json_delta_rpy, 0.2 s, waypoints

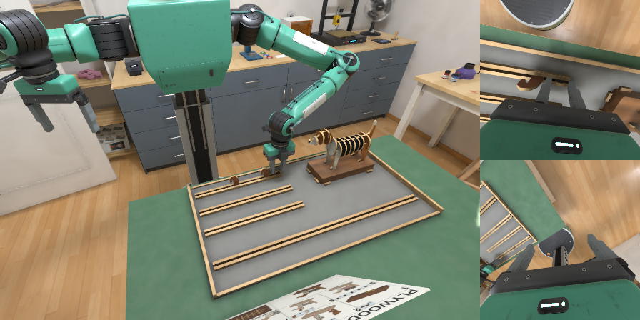R 427 -349 391, -1 0 -100, -39 -92 0, 110. L 407 244 46, 0 0 -100, -1 100 0, 34. Base. Camera 1040 -106 687, -74 23 -64, 32 95 -3

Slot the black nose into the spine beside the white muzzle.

{"right": {"position": {"x": 0.0, "y": 0.1, "z": 0.0}}, "left": {"position": {"x": -0.2, "y": -0.5, "z": -8.7}}}
